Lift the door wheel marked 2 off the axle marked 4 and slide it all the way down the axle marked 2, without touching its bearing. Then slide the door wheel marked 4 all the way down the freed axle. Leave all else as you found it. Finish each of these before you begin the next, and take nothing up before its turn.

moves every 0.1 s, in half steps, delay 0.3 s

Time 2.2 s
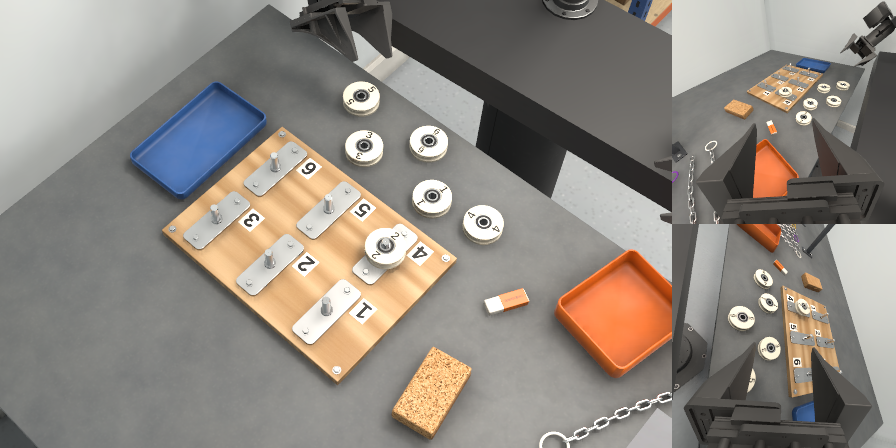C558 R505764486518551415438439451075 L592749414409540509510501599075

hold
R503506492509490505500
R510516480522474514500
R514522465536454528500
R517526452545434543500
R516530444548420559500
R514538445546414571500
R512544446542412580500
R507546448537414586500
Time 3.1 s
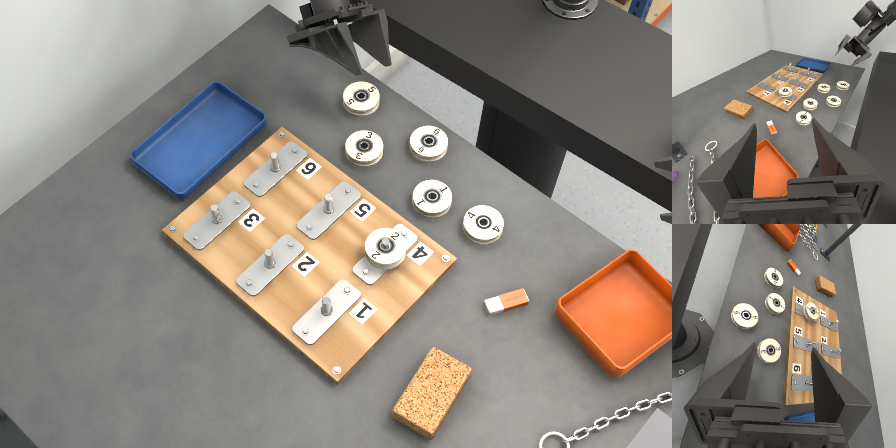C558 R507765480527561425451442435075 L592749414409540509511501599075

R498546443529416590500
R490544437521420594500
R485540425510426596500
R480532409497430599500
R479522393486434597500
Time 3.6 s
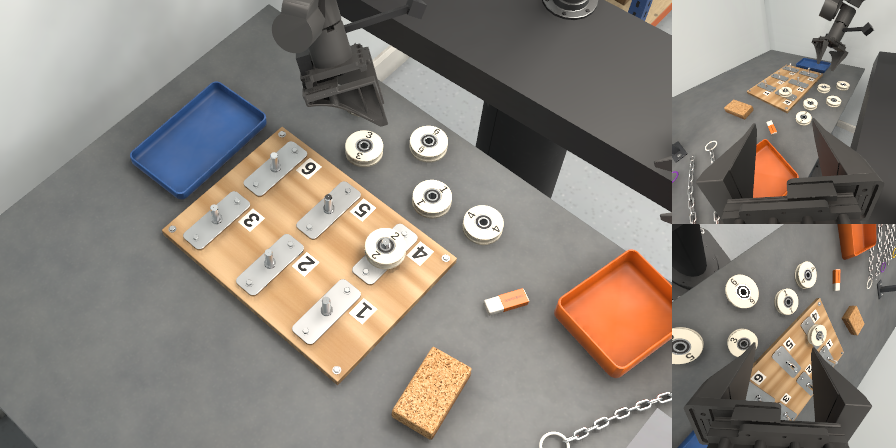C558 R510768462525583451514447417075 L592749414409540509511501599075

R478512382474438596500
R480502376464442593500
R482496375454446589500
R486492373447450583500
R490494369440454575500
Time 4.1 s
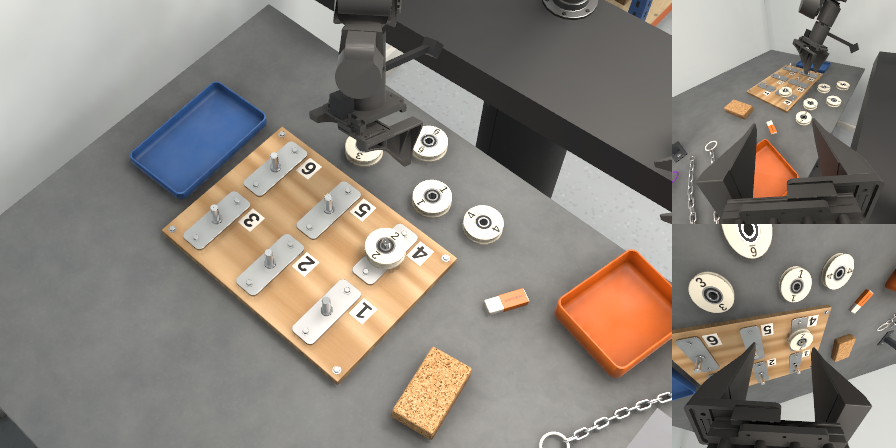C558 R512772444499588452570466436075 L592749414409540509511501599075

R489520390450460562500
R486556426471470548500
R486568462489480534500
R489560491503488522500
R494542505506492515500
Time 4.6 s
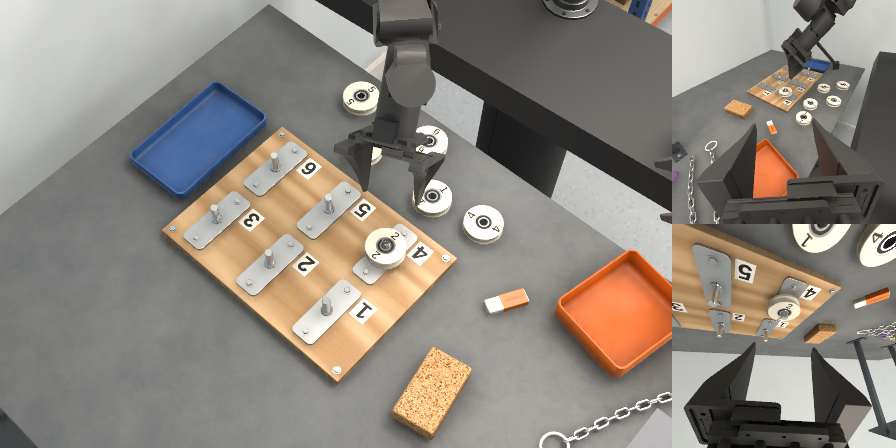C558 R512772424482566427594489468075 L592749414409540509511501599075

R497526510507496508500
R498522509505498506500
hold
hold
R502534497504496501500
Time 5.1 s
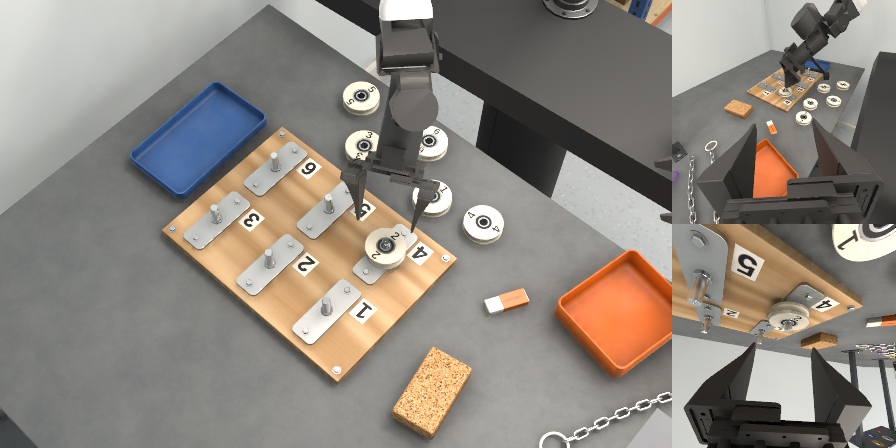C558 R510780420480561424597501476075 L592749414409540509511501599075

R505548486504496498500
R506562476
R506566469502494497500
R504554465
R502540464495496496500
R500530470
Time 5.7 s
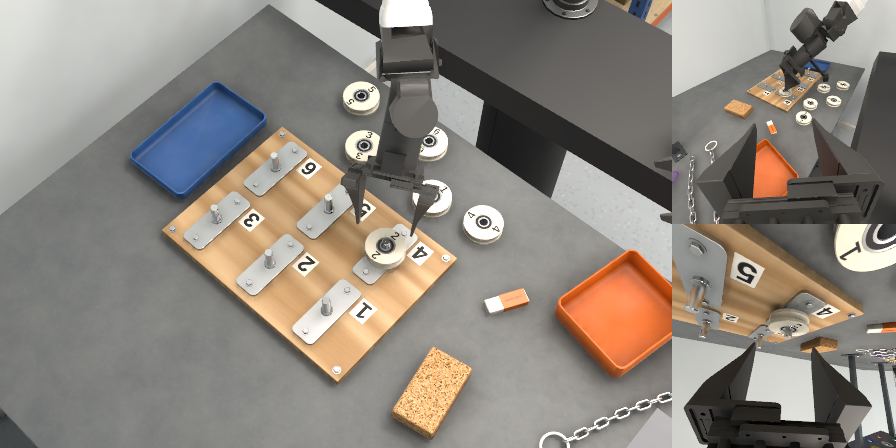C558 R510784420481563425597502476075 L592749414409540509511501599075

R497524478496498499500
R497518485
hold
hold
R495506486497500500475
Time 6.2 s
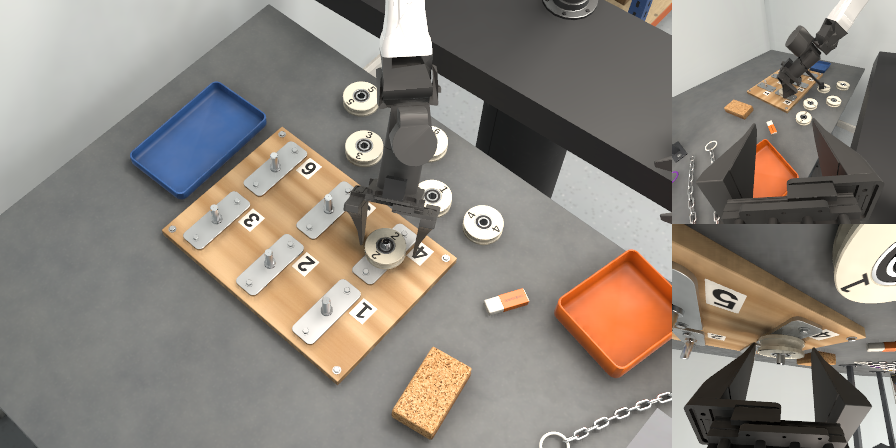C558 R510793417483564425598501478075 L592749414409540509511501599075

hold
hold
hold
hold
hold
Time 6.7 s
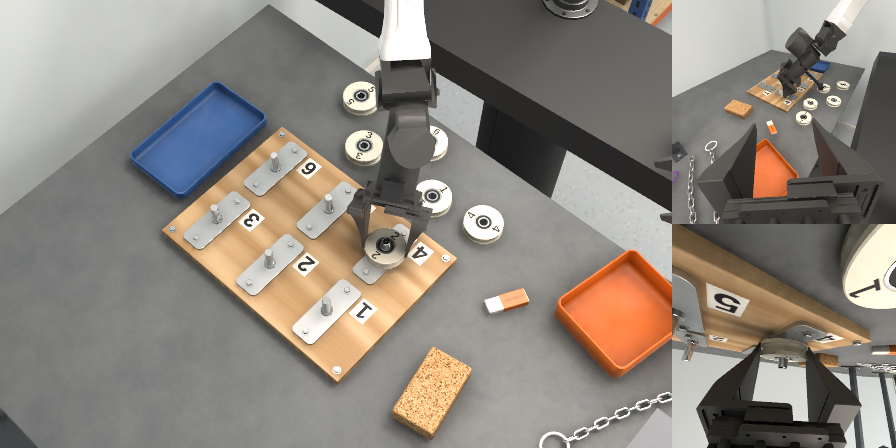C558 R510794417482564425597501477059 L592749414409540509511501599075

R504474488493500500500
R504442488488502499500
R504418485486502499500
R503396482
R499372482484504498500
R491364483484504498500
R458380483481510498500
R420406486482518501500
R382450492484526501500
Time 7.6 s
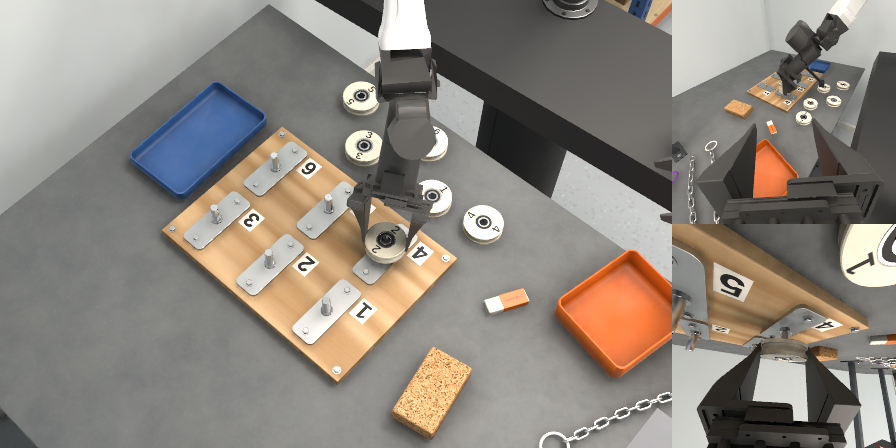C558 R510787417482563425597501477059 L592749414409540509511501599075

R350490498489532501500
R337502495489534501500
R339502489486534502500
R351508481485530503500
R367512473485526503500
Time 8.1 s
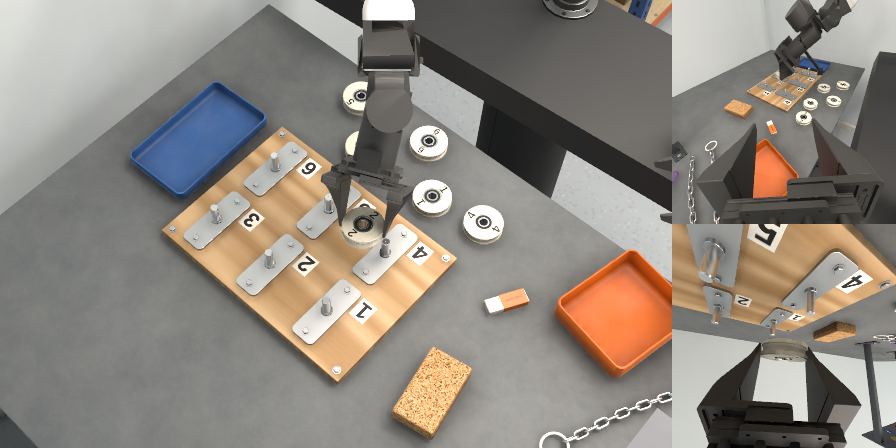C558 R497776416475559423595499468059 L592749414409540509511501599075

R401514461485520503500
R433514456
R465510460488506503500
R482506471
R493500480493502502500
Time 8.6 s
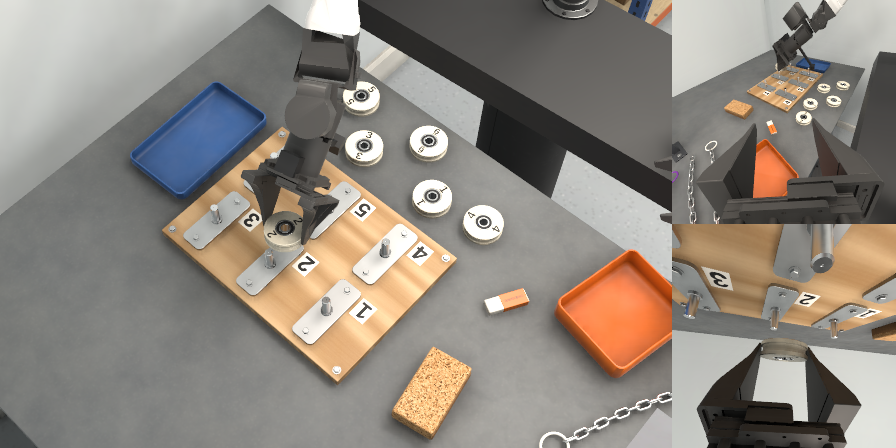C558 R470780417460556427587499451059 L592749414409540509511501599075

hold
hold
R494510495496502502500
R492528504497504500500
R493540510499504502500
R493552515
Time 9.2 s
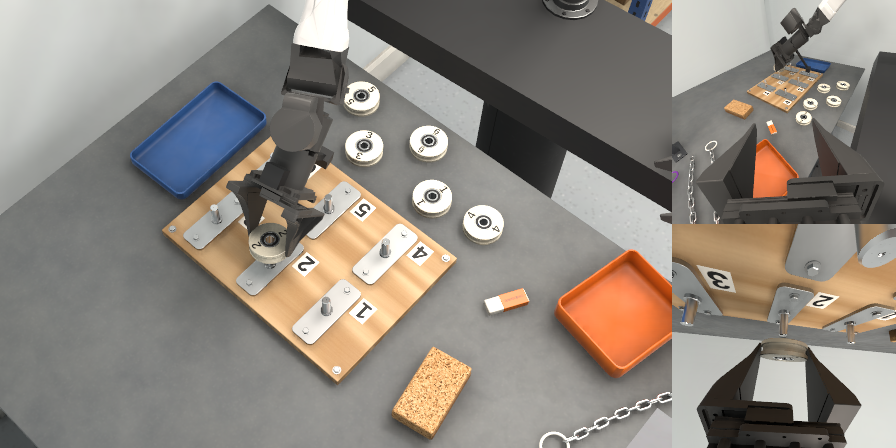C558 R467782414458555427586498449059 L592749414409540509511501599075

R493554515
R492544507
R491530495499502502500
R490528490500502500500
R491530488
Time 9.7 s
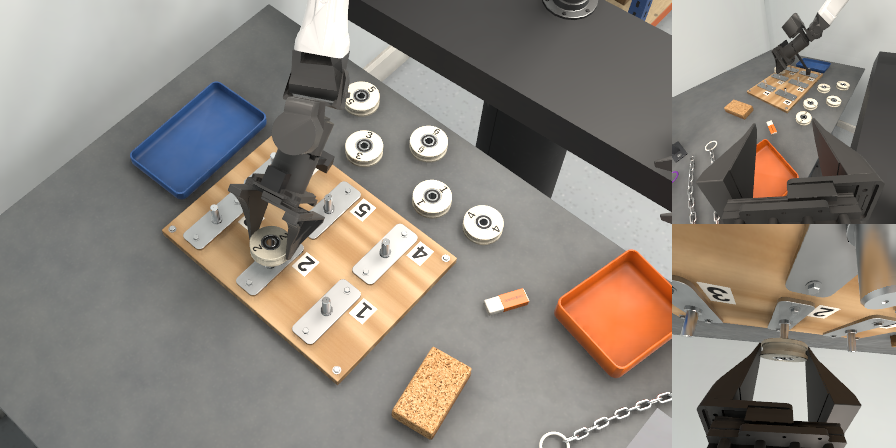C558 R467786415458554427586498449059 L592749414409540509511501599075

R494528488504500498500
R494526488
hold
hold
R499534502514500495500
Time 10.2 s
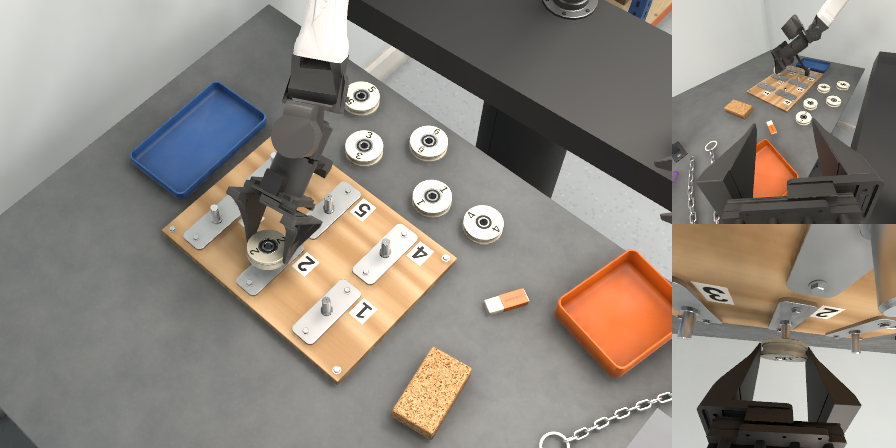C558 R466787414456553427585499448059 L592749414409540509511501599075

R502544514526498490500
R504550524539500485500
R507552530546500483506
R504548524
R503542515529500489500
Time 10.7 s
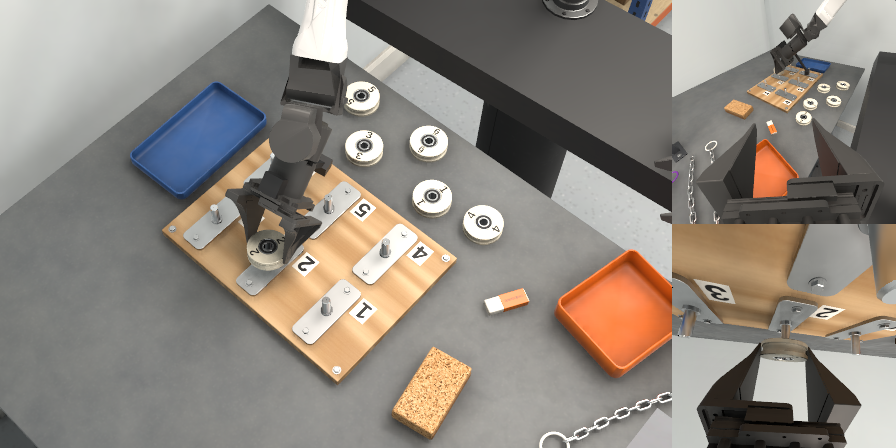C558 R466787414457557430585500448059 L592749414409540509511501599075

R505546516518500493500
R507556518511500496500
R509564522
R509572525
R509576525
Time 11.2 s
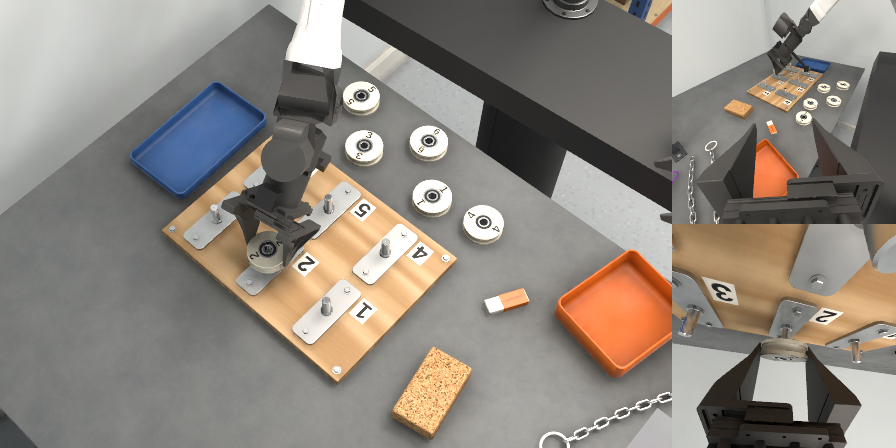C558 R466789414460566437585503448059 L592749414409540509511501599075

R509578525
R506574525
R506572525
R508572526
R508568526
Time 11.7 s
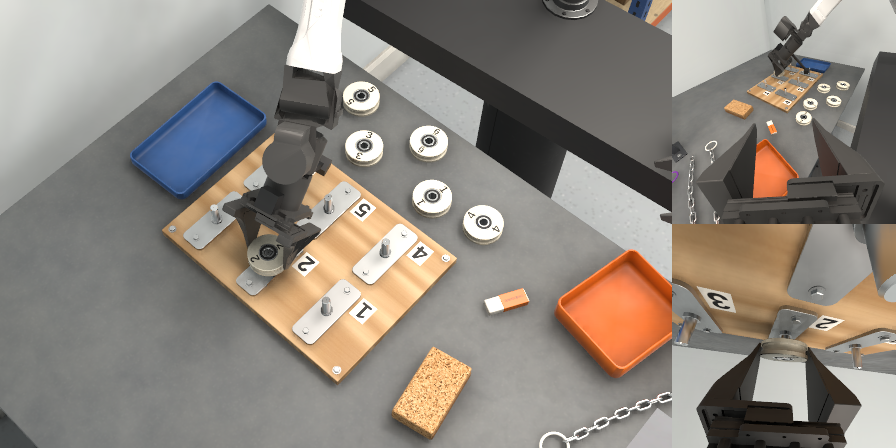C558 R466792414459565436585502448059 L592749414409540509511501599075

R508564526
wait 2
R505530514507500498500
R502506501501500498515
R500500500500500500500
hold
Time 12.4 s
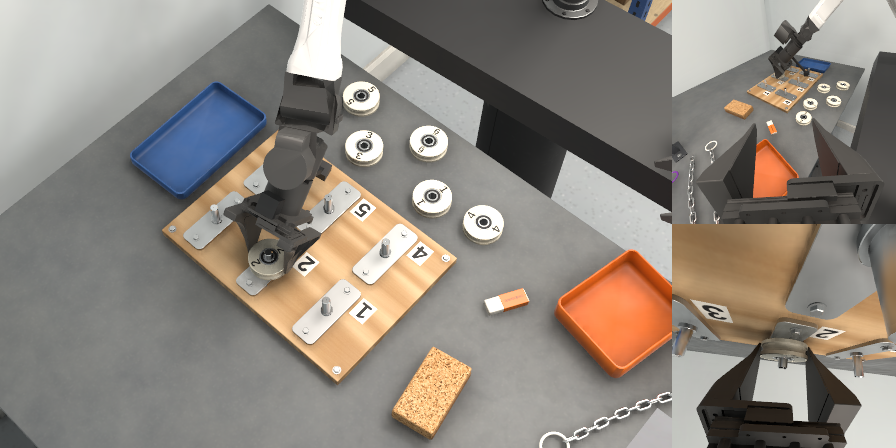C558 R466794414459565436585502448059 L592749414409540509511501599075

hold
hold
R500504500
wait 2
R509474512501500498500
R516446522504500498500
R522422534
R526400538504500498500
R544390531498494499500
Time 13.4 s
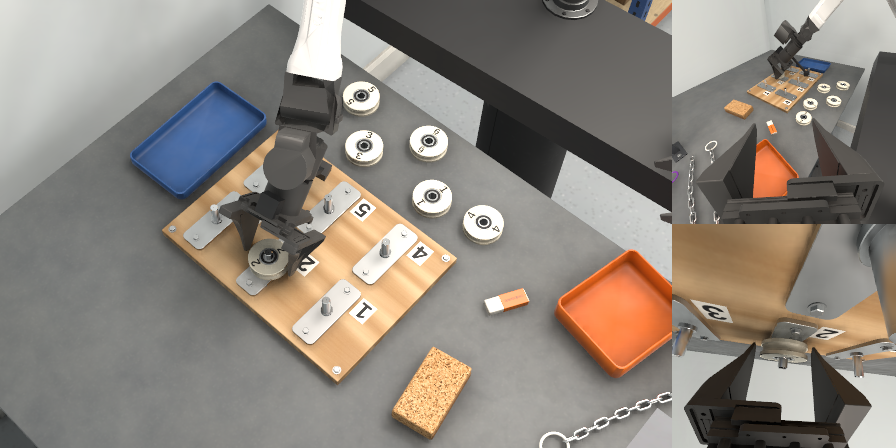C558 R466794414459565436585502448074 L592749414409540509511501599075

R570398527496488499500
R604426525493478500500
R633452524492470501500
R646476527493466500500
R652484526493464500500
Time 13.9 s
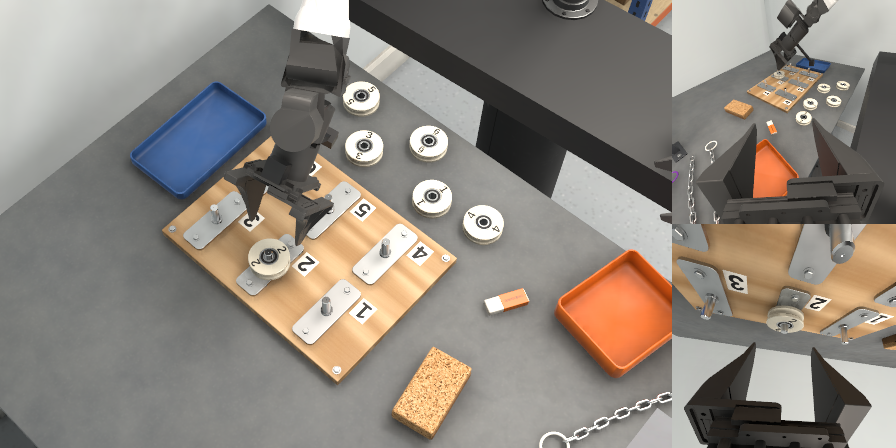C558 R471778418461565434587502450074 L592749414409540509511501599075

R647484525494464498500
R646480524492464497500
R644476523491464498500
R646476524492466497500
R645478528494466498500
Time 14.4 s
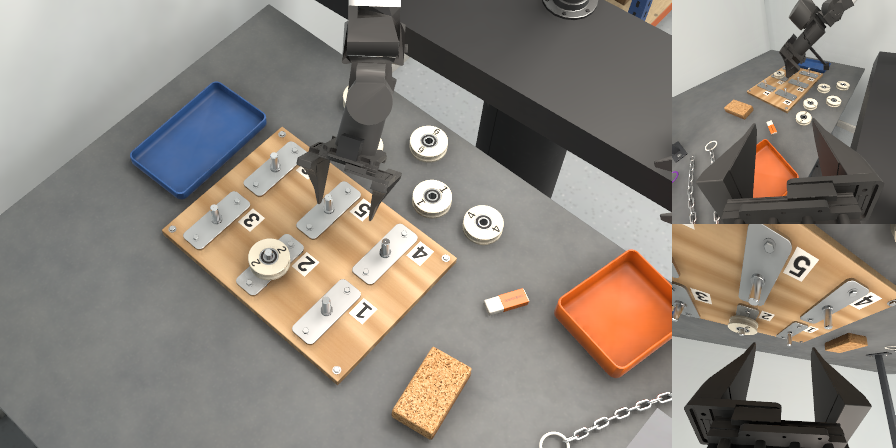C558 R495777424474566430594501466074 L592749414409540509511501599075

R642482531494466498500
R640492535497468498500
R636506534497470498500
R623526521497474498500
R602544508495478496500
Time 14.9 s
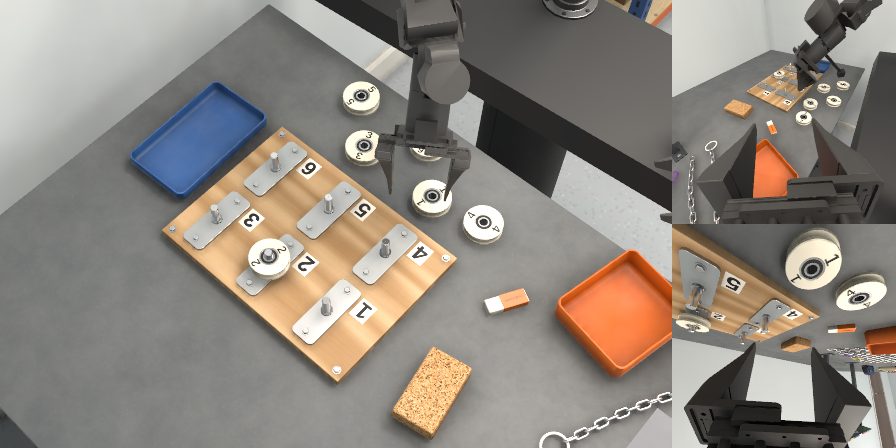C558 R525777430492566425599500490074 L592749414409540509511501599075

R571562497495486496500
R541580496498492499500
R518574503503496500500
R505552509504498501500
R504528508
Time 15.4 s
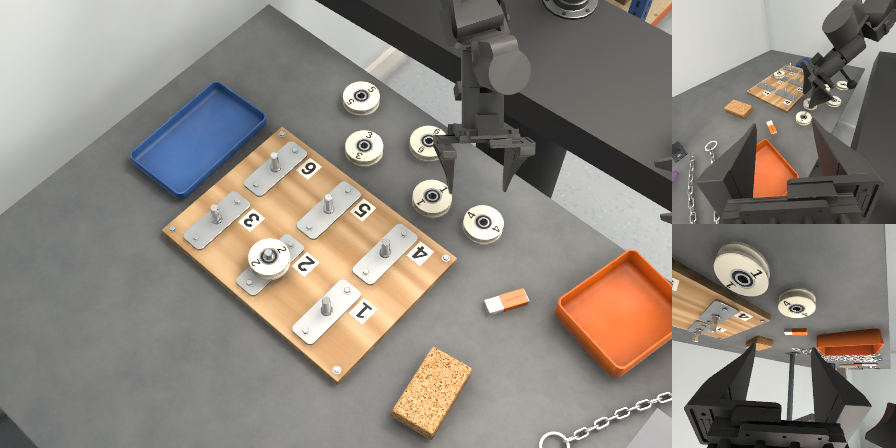C558 R546781433505565424600499506074 L592749414409540509511501599075

R504514505503498500500
R504514505
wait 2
R515524491500498497500
R524532476498498496500
R530544468496498495500
R534546463
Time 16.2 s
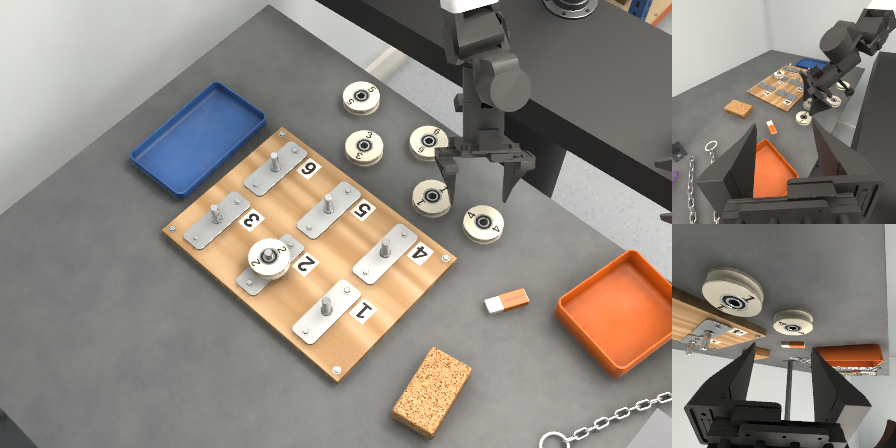C558 R546788434505566425600500507074 L592749414409540509511501599075

R527540465495498494500
R520536470
R513532477
R509528485498500496500
R507520488
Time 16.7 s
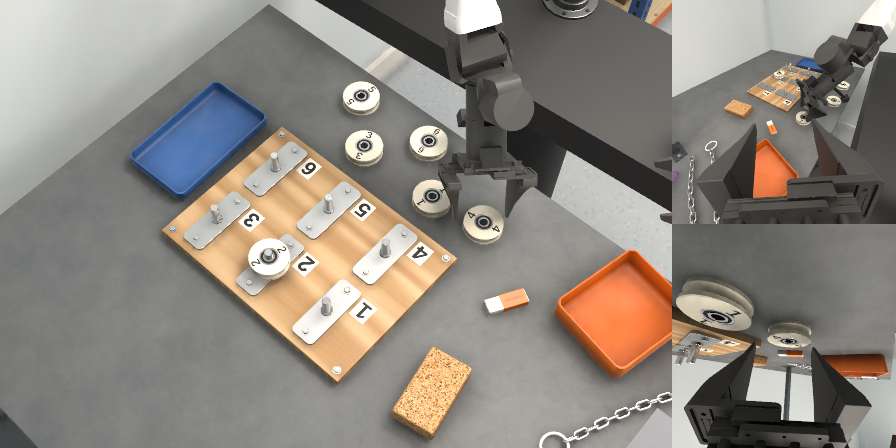C558 R548795431506567426600500507074 L592749414409540509511501599075

R509512489
hold
R509504489498500496476
hold
R507504490
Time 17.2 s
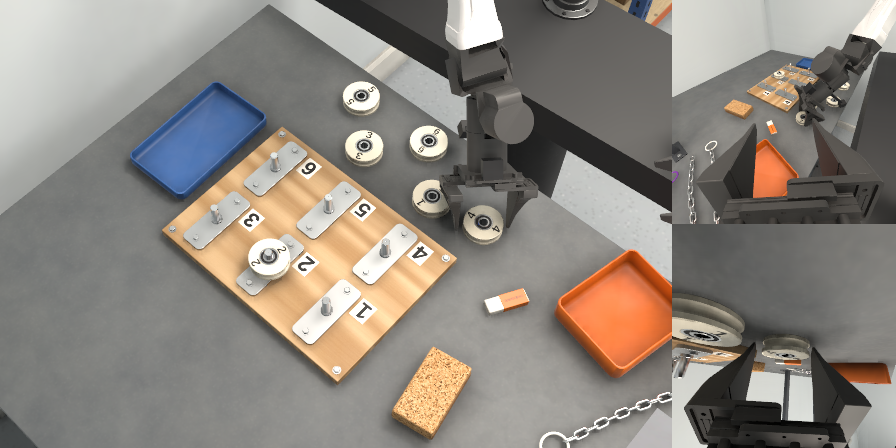C558 R549799430506567426600499507074 L592749414409540509511501599075

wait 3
R501468498
R499430504
R497394508497498498500
R495360504492500497500
R479350491486504495500
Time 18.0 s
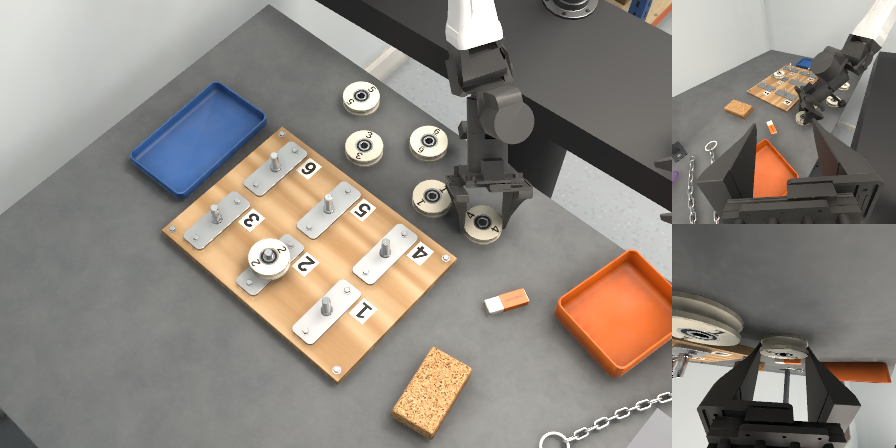C558 R549799429506566425600499507059 L592749414409540509511501599075

R453368482482510494500
R413406468482520494500
R377440456479528494500
R353474455482532497500
R347494456484534498500
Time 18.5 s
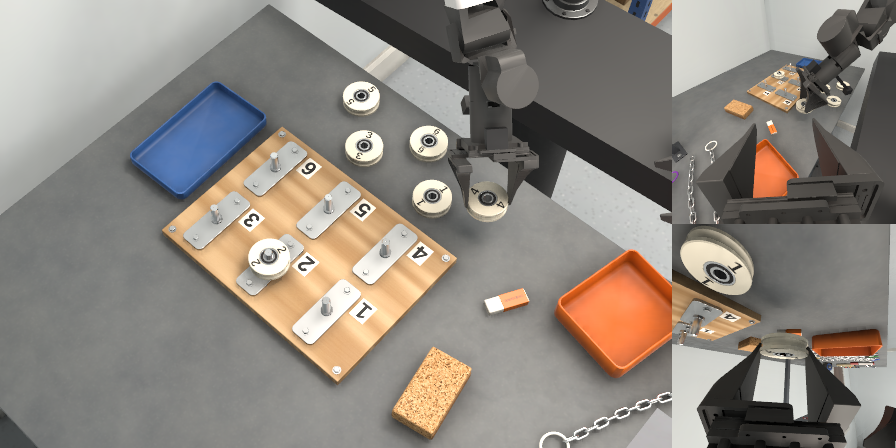C558 R547779429507562422600497507059 L592749414409540509511501599075

R359500450484532498500
R377508443484528498500
R414524444
R449530445490512500500
R479518456
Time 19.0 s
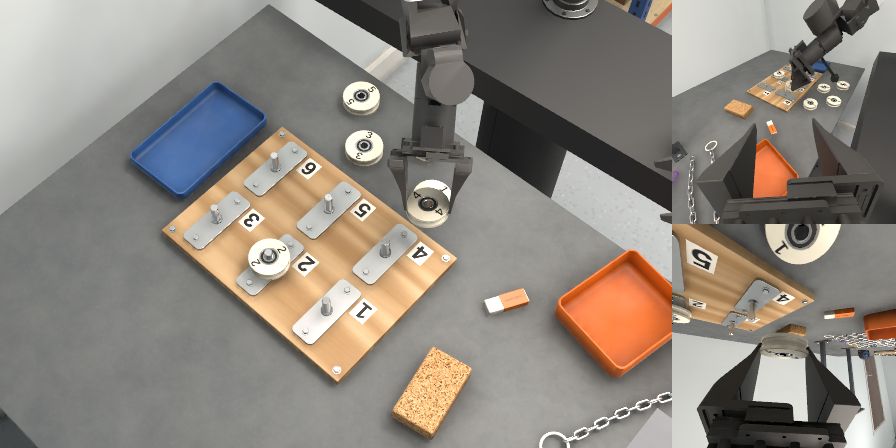C558 R522775422492557418599496487059 L592749414409540509511501599075

R494504465490502500500
R499492472490500500500
R501486476
hold
R501486478493500500500
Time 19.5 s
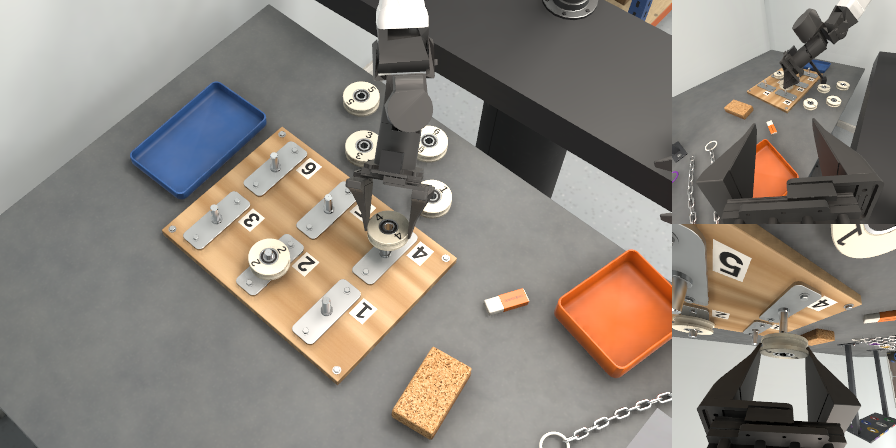C558 R510782418484556419598496478059 L592749414409540509511501599075

hold
hold
R499508492493500502500
R496526502495502504500
R494538508496502505500
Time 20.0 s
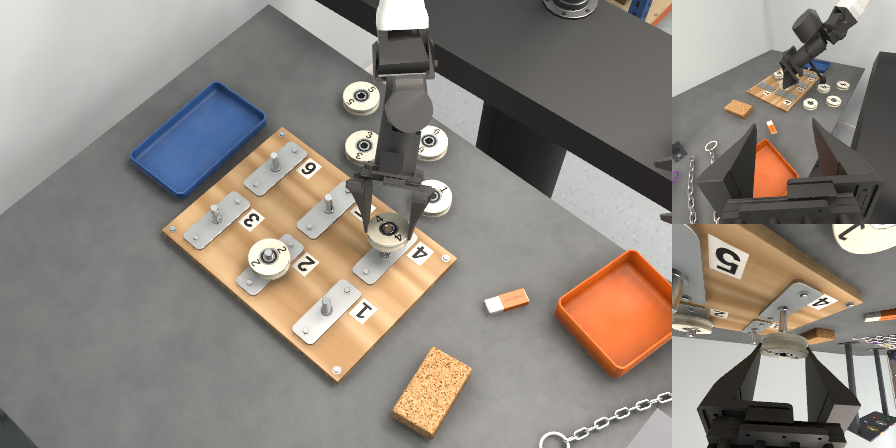C558 R510781417484555418598495478059 L592749414409540509511501599075

R491548511501502506500
R492540501501502506500
R492522484
R496516479498502503500
R497514478
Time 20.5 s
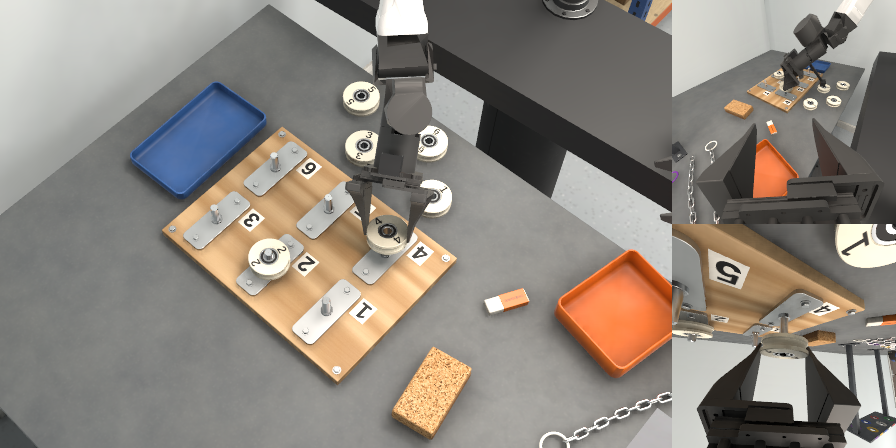C558 R510785418484555418597496478059 L592749414409540509511501599075

R499512479
hold
hold
R497518490504500501500
R496528499514502501500
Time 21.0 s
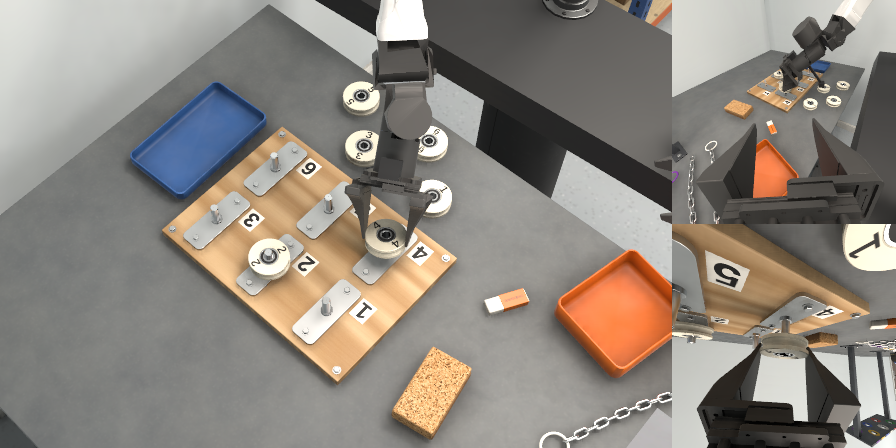C558 R510785417483554418597497477059 L592749414409540509511501599075

R497536510523502500500
R498544519532502502500
R498550529540502501500
R498552532546502500506
R498544519536502500500
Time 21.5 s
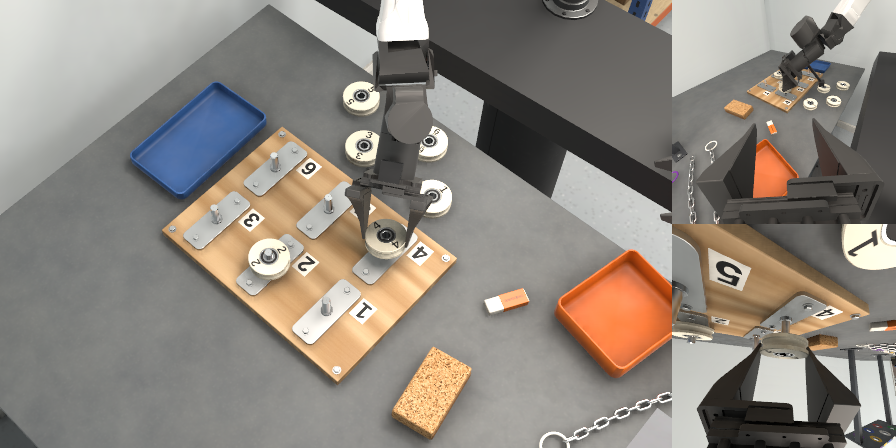C558 R510786417483557420597497477059 L592749414409540509511501599075

R500540507523502500500
R499546512513502500500
R499556517
R499564522
R499572522
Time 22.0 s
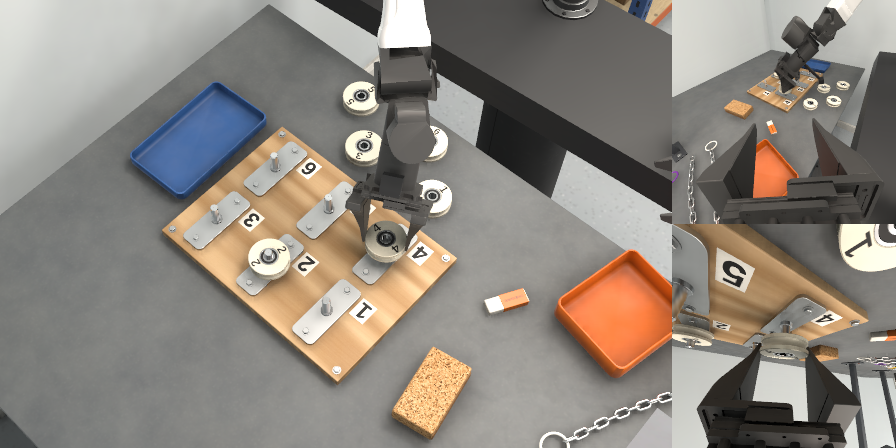C558 R510788416482567428597501477059 L592749414409540509511501599075

R500574523
R500568523
R500564523
R499560524
hold
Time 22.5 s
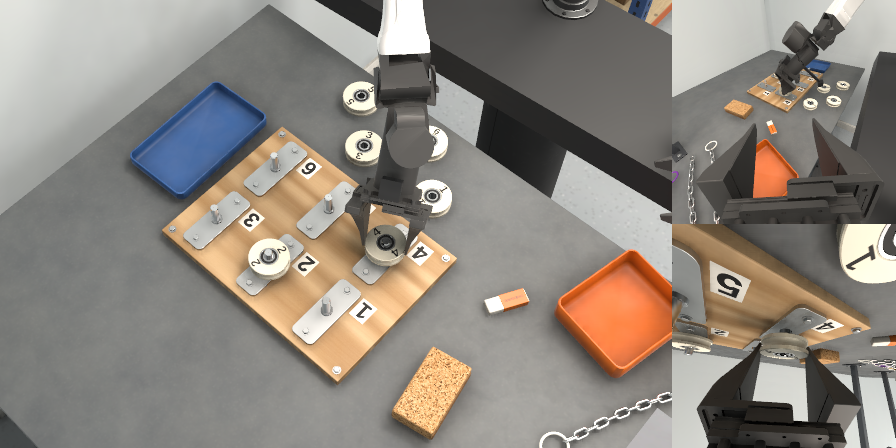C558 R510791416482567428597500476059 L592749414409540509511501599075

hold
R500526510506500499500
R500504500502500501516
R501500498500500500500
R502500497
hold
R503498500
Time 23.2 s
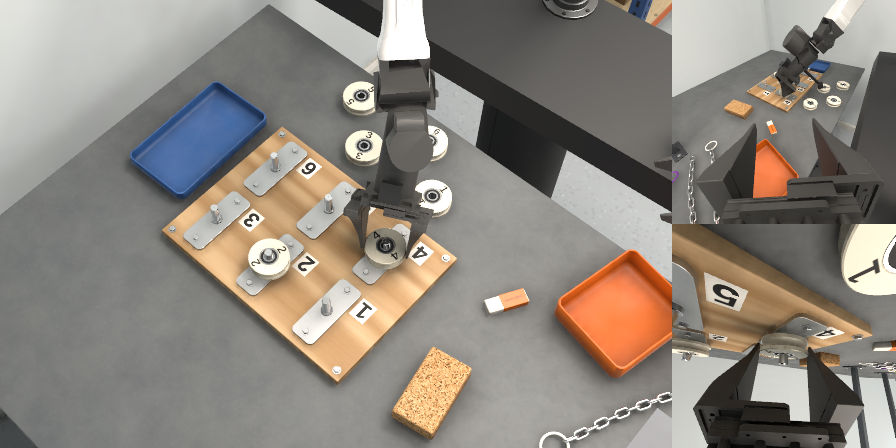C558 R510793416482566427597500476074 L592749414409540509511501599075

R504476511503500500500
R508450526506500499500
R508424539
R508400549506500499500
R509388557
R507394569
R506410590503502500500
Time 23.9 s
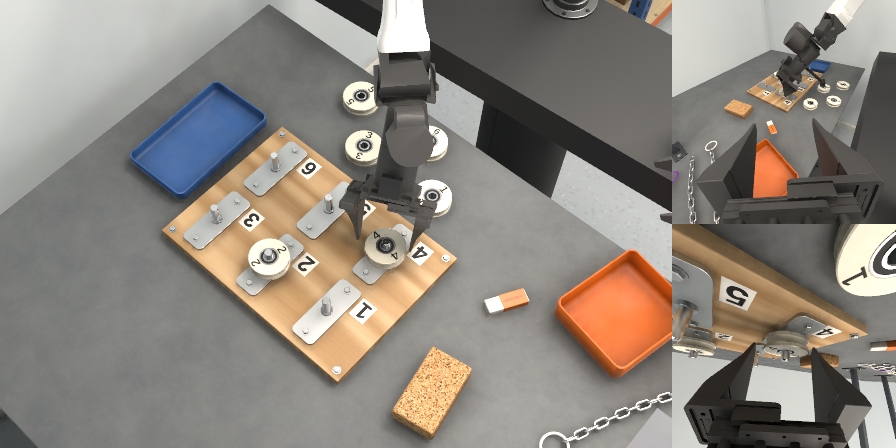C558 R510789419482568429597501476075 L592749414409540509511501599075

R505428608
R503444604504502501500
R501458587
R500472558
R500488536
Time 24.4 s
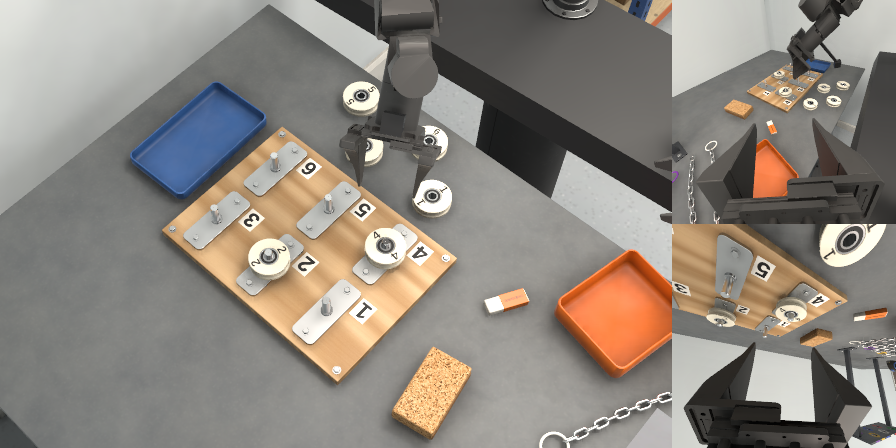C558 R511771428483566427597499477075 L592749414409540509511501599075

hold
hold
hold
hold
hold
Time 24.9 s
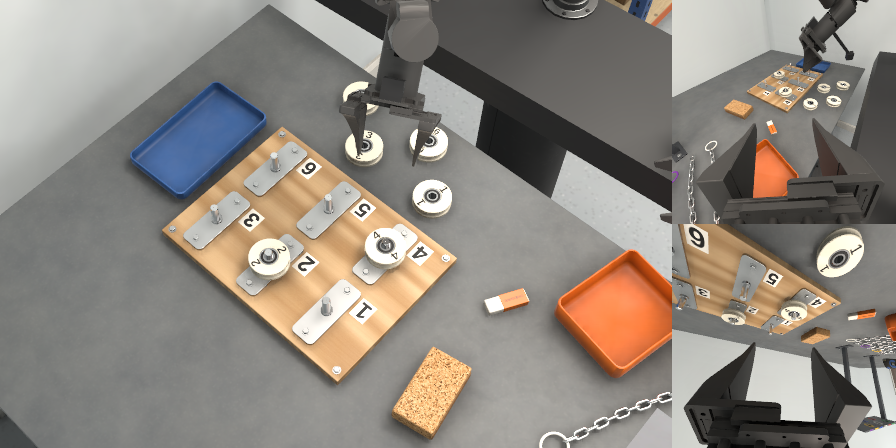C558 R511765438482567427597500476075 L592749414409540509511501599075

hold
hold
hold
hold
hold
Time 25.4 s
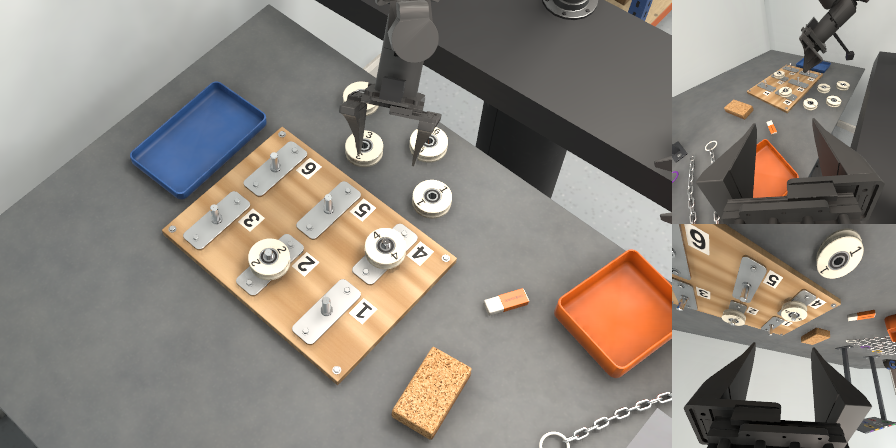C558 R511765438482567428597500476075 L592749414409540509511501599075

hold
hold
hold
hold
hold
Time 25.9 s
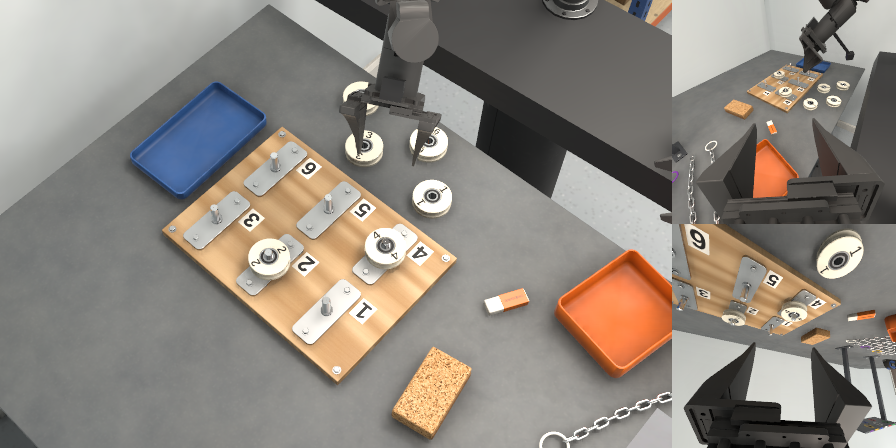C558 R511765438482567428597500476075 L592749414409540509511501599075

done
